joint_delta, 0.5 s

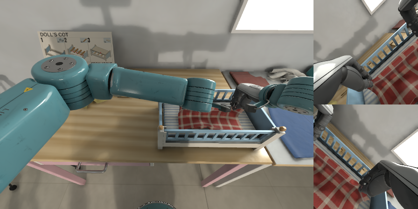R joints 89 77 -86 130 43 -62 65, 498 -310 924, 14 0 -99, 99 -1 14, 0, tips 15 35 125, 22 49 125, 2 49 126. L joints 98 -5 -95 94 43 -92 99, 501 -108 925, 14 0 -99, -99 1 -14, 0, tips 16 -36 125, 21 -49 125, 4 -45 123. Torso joints 245. Base. Head 0 49. Camera 172 0 1296, 66 0 -75, 0 -100 0

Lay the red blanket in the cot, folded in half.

R463475482461412546541500t503533485i496480490m504488493 L446503496467414518478500t504461480i496526486m501506496
